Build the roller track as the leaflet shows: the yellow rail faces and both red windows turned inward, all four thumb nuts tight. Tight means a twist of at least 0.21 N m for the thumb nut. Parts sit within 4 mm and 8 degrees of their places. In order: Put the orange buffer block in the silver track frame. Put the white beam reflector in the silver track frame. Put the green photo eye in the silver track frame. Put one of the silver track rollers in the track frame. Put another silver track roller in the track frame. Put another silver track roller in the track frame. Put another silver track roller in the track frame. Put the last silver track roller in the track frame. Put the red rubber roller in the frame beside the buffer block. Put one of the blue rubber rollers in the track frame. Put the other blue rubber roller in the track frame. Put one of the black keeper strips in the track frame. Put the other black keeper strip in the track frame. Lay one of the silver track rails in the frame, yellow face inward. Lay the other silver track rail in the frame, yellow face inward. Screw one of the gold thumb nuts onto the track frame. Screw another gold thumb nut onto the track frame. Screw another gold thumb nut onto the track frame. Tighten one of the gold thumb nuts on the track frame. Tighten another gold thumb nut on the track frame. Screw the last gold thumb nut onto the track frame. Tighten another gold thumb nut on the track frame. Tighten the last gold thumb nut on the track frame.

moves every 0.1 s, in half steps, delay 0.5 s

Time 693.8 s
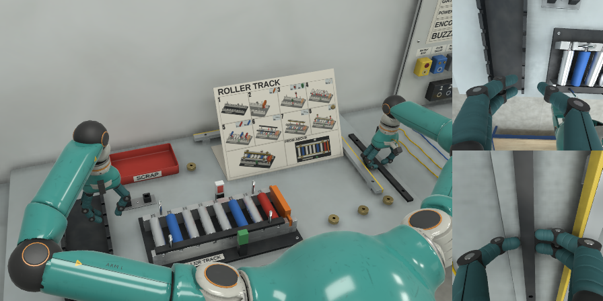C538 R632746550500600499405500468019t500481630i512517631m488518630e658676480 L432703452501600500595499531032t500525645i512476647m488476647e421660379

Rt500509496i500493496m500494497
Rt500507497
Rt500508497i500493497m500493498
hold
R500496500i500492497
R500478500m500493497
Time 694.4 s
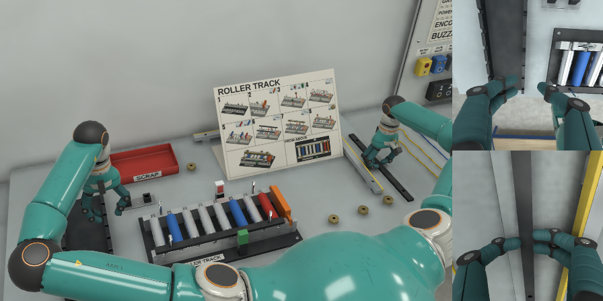C538 R632746550500600500405500468015t500482628i512514630m488514630e658676480 L432703452501600500595499531032t500525645i512476647m488476647e421660379

R497452499t500509496
R490418495500506500500
R481392490500512500500t500510495m500493497
R459388483500524500500
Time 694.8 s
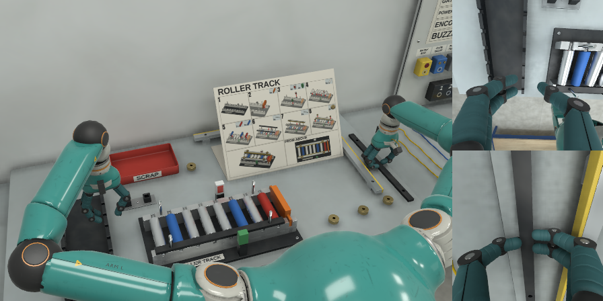C538 R632746550500600500405500468014t500483629i512514630m488514630e658676480 L432703452501600500595499531032t500525645i512476647m488476647e421660379

R439398474500538500500
R414420464499546498500e481466505 Le500500500
R398446457497546499500e473474512
R386472453498544501500e471486515
